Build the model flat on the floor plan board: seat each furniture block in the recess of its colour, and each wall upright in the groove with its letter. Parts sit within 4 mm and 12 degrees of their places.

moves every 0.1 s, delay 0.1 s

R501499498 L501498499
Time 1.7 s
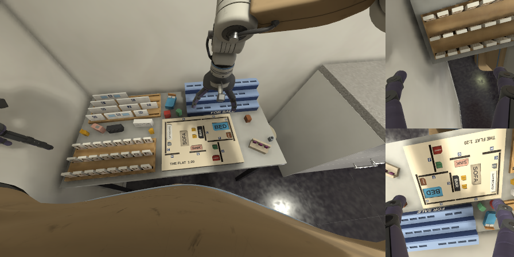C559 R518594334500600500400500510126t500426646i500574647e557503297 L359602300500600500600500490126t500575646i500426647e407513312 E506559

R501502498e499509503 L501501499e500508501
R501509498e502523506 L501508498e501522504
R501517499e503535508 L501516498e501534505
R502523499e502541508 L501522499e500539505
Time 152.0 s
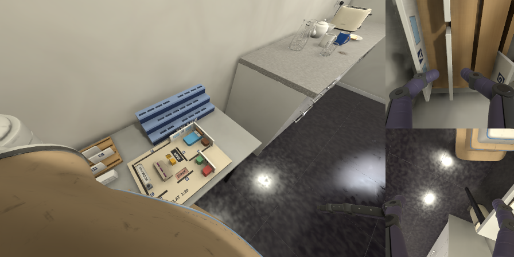C551 R597594258500600500412500548126t500426646i500574647e627507218 L320641301488599490563500422031t500524646i500476646e366537283 E529552

L500512500t500496500
L497511501501500501500t500496500i500505500e501523498
L499510499t500496500i500505500e501530492
L503509497500500499500t500496500e503525495
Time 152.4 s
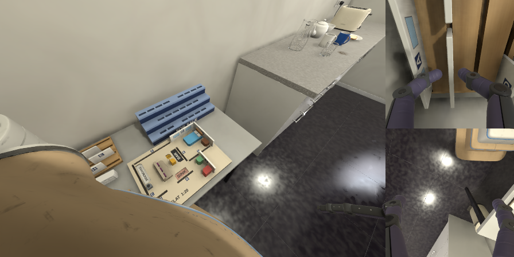C551 R597594258500600500412500548126t500426646i500574647e627507218 L319647301487599491563501422020t500519646i500482646e367546282 E529552

L503505497t500496500i500505500e502514500
Lt500496500i500505500
L501499499t500496500
Lt500496500i500505500
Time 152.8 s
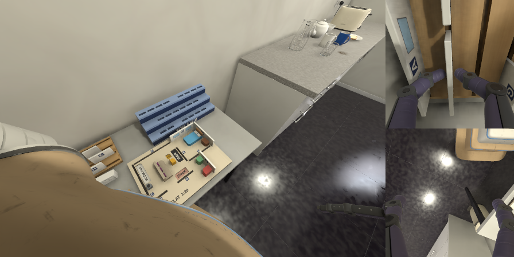C551 R597594258500600500412500548126t500426646i500574647e627507218 L320649300488599491563500422011t500515646i500487647e367550282 E529552

Lt500496500i500505500
Lt500498500i500505500
Lt500491496i500514493
Lt500481490i500528483
Lt500473483i500538472
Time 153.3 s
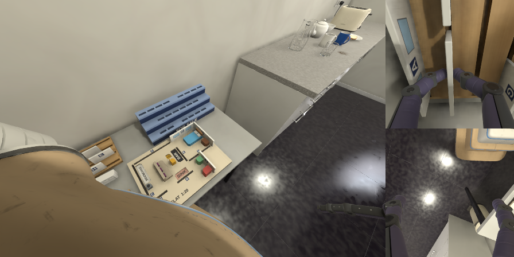C551 R597594258500600500412500548126t500426646i500574647e627507218 L320649301488599491563500422004t500511646i500491647e367550282 E529552

Lt500474484i500536474
Lt500474484i500537474
Lt500474485
hold
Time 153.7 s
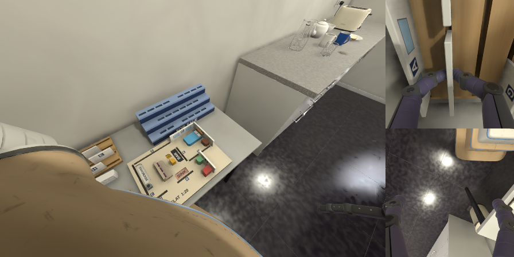C551 R597594258500600500412500548126t500426646i500574647e627507218 L320649301488599491563501422001t500510645i500492646e367550282 E529552

L500494498
L500487498
L501476498
L502463499
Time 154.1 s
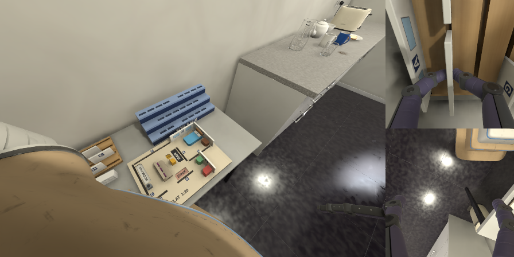C551 R597594258500600500412500548126t500426646i500574647e627507218 L320646300488599491563500422001t500510645i500492646e367548281 E529552

L504459499499503500500
L509465500500507500500
L516478502500514500500
L523489504500522500500
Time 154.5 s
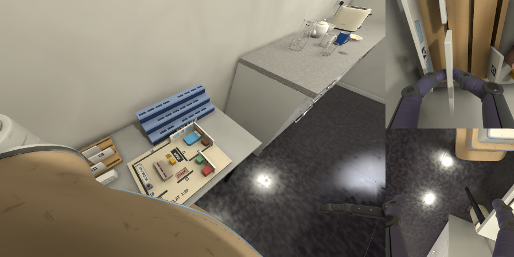C551 R597594258500600500412500548126t500426646i500574647e627507218 L324630301486599492554501416001t500510645i500492646e365536272 E529552

L532496505500530500500
L539498506500536500500
L542498507500539499500
L543498508500540499500e502494484
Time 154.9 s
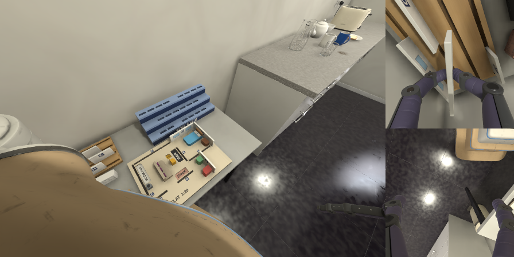C551 R597594258500600500412500548126t500426646i500574647e627507218 L337630304483599498513500401001t500510645i500492646e365532265 E529552

L542499508501539499500
L542499508501539499500
L542499507500539499500
L542499507500539499500
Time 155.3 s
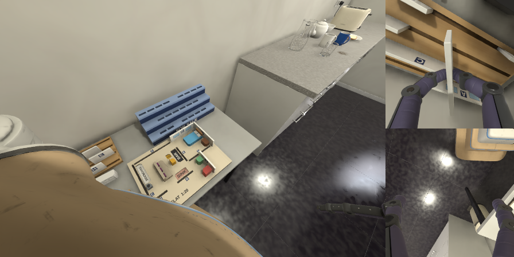C551 R597594258500600500412500548126t500426646i500574647e627507218 L357630309486599508450500413001t500510645i500492646e366529259 E529552

L543499508500540499500e500499500
L541498508500540499500e500500504
L540498508500539499500e499501508
L542499507500540499500e498501509
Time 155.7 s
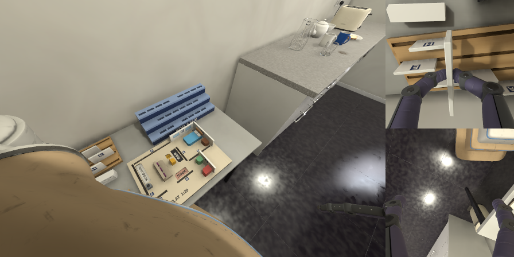C551 R596593258500600500412500548126t500426646i500574647e627506218 L373629312493599514413500450001t500510645i500492646e366527260 E529552

L541499507501539499500e498501513
L540499508501539500500e498503518
L541498508500540500500e499506525
L542498508500540499500
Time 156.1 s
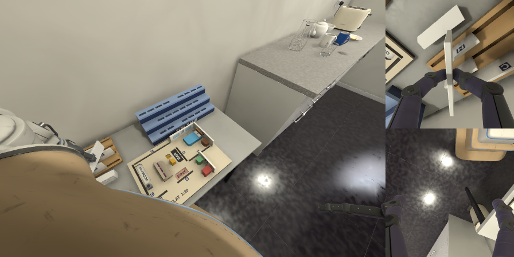C551 R597595258500600500412500548126t500426646i500574647e627507218 L391630316502599516400501507001t500510645i500492646e365529266 E529552

L541498508500539499500
L541499509500539500500
L541499509500539500500
L541498509500539499500
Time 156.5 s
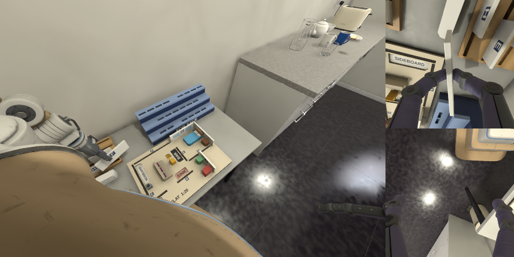C551 R596594258500600500412500548126t500426646i500574647e627507218 L409630320510599512421501561001t500510645i500492646e366531281 E529552

L541498508500539499500
L541499508500538499500
L542499509500539500500
L543498509500540500500
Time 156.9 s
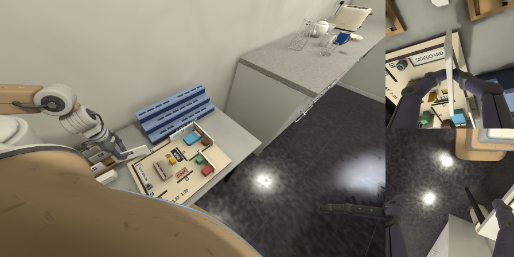C551 R596594258500600500412500548126t500426646i500574647e627507218 L426630324516599503468502595001t500510645i500492646e371535299 E529552

L542498509500539500500
L542498509500539500500e538508547
L542498508500539500500
L542498509500540500500
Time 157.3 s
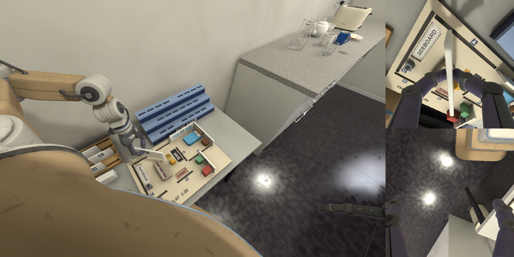C551 R596594258500600500412500548126t500426646i500574647e627507217 L444630328515599494526502597001t500510645i500492646e384540319 E529552

L542499508500539500500
L542499508500538500500
L543498508500539500500e557497528
L543498508500540500500e559491523
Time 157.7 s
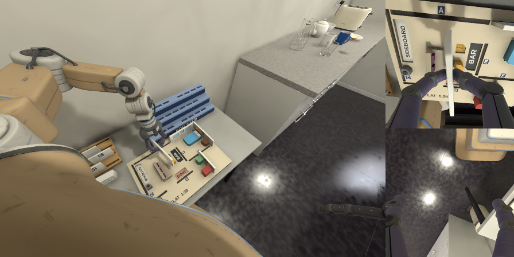C552 R596594258500600500412500548126t500426646i500574647e626507217 L465630332507599485580503560001t500510645i500492646e411541338 E529552

L542498508501539500500e562486518
L543498509501540499500e562486512
L542498509500540499500e562489507
L542499508500540500500
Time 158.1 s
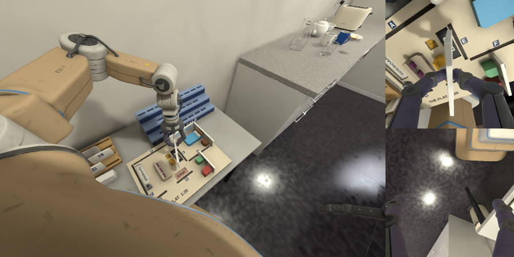C552 R596594257500600500412500548126t500426646i500574647e626507217 L480630336499599484599503513001t500510645i500492646e430537343 E529552

L542499508501540500500
L543498508501540499500
L540498507500538500500
L537499506500536500500
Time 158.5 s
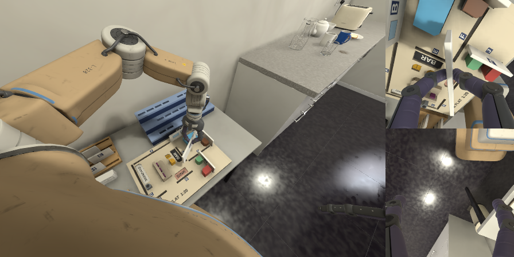C552 R596594257500600500412500548126t500426646i500574647e626506217 L498629340490599487590503456001t500510645i500492646e456534341 E529552

L532500506501531499500
L524501505501523499500
L514507503501515499500
L505516501501507499500
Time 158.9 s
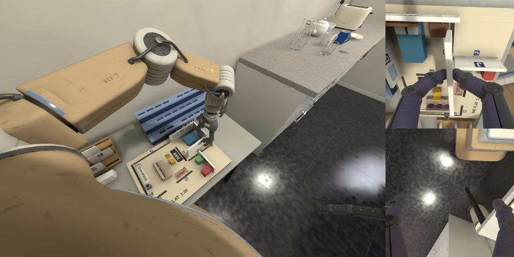C551 R596594257500600500412500548126t500426646i500574647e626506217 L511630342486599492565503424001t500510645i500492646e475533333 E529552

L500523500500503500500
L498527499500501500500
L499525499
L498517499
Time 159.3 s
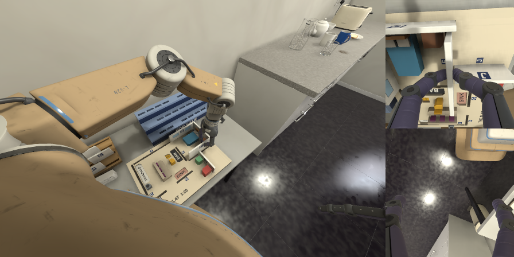C551 R596594257500600500412500548126t500426646i500574647e626506217 L512641343485599492561503421001t500510645i500492646e479540329 E529552

L498508499
hold
hold
hold
hold
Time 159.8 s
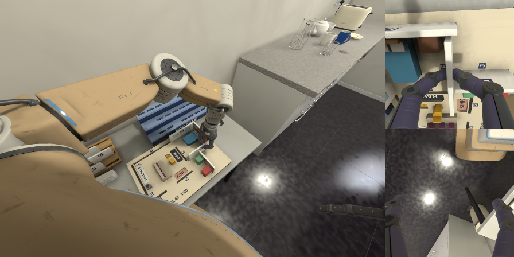C551 R596594257500600500412500548126t500426646i500574647e626506217 L512644343485599493561503421001t500510645i500492646e480544328 E529552

hold
L497499499
L496499499
hold
L498498499
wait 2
L498500499
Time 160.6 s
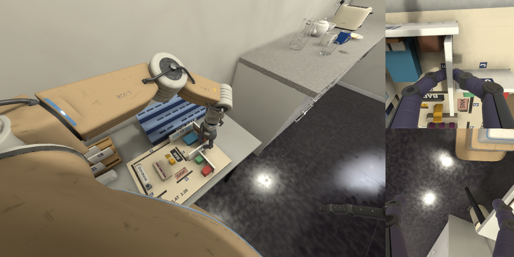C551 R596594257500600500412500548126t500426646i500574647e626506217 L511644343485599493561503421001t500510645i500492646e479544329 E529552

L498501499
L498502499500500501500
L498503499
L498504499
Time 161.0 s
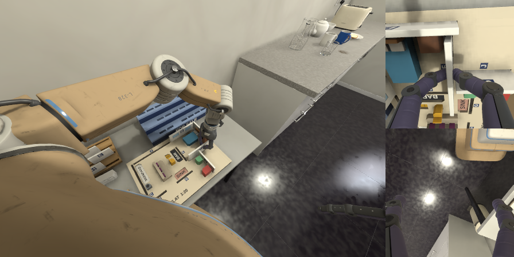C551 R596594257500600500412500548126t500426646i500574647e626506217 L511646343485599493561504421001t500510645i500492646e480545328 E529552

L498504499
L498502499
L498500499
hold
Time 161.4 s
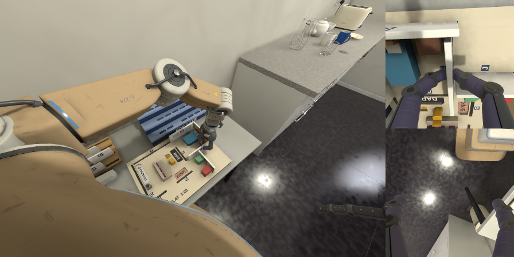C551 R596594257500600500412500548126t500426646i500574647e626506217 L511647343484599493561504421001t500510645i500492646e481547327 E529552

hold
Lt500484492i500525486
Lt500497499i500505498
Lt500502500i500498500
Lt500504500i500497500
Lt500504500i500496500
Lt500503500
Li500496500
